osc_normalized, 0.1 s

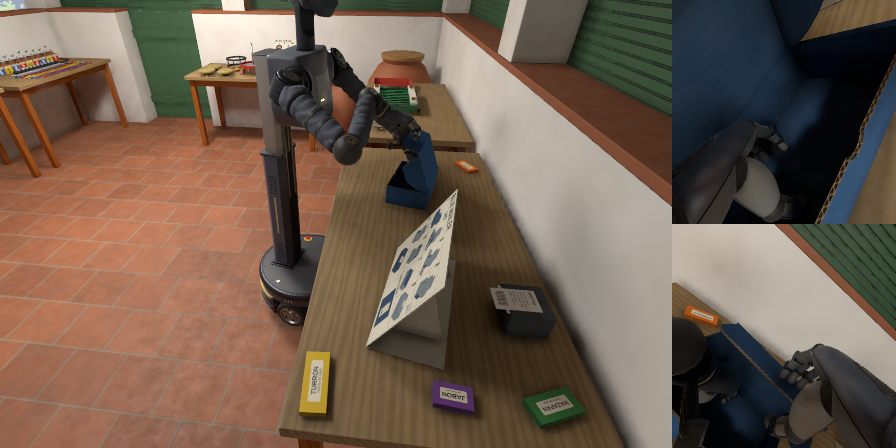R 466 -14 244, 28 6 -96, 94 21 28, 50, tips 15 14 124, 20 79 125, 4 80 125, -12 79 122, -27 81 109. L 515 63 17, 1 0 -100, -84 54 -1, 62, tips 15 -9 124, 21 -86 126, 4 -86 125, -13 -86 122, -28 -89 109. Base. Camera 665 -1380 780, -28 77 -57, 94 34 0

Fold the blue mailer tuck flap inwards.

[0.057, -0.003, -0.040, 0.000, 0.000, 0.000, 0.01, 0.000, 0.000, 0.000, 0.000, 0.000, 0.000, 0.000, 0.000, 0.000, 0.000, 0.000, 0.000, 0.000, 0.000, 0.000, 0.000, 0.000, 0.000, 0.000, 0.000, 0.000, -0.37, 0.000, 0.000, 0.000, 0.000, 0.000, 0.000, 0.000, 0.000, 0.000, 0.000, 0.000, 0.000, 0.000, 0.000, 0.000, 0.000, 0.000, 0.000]
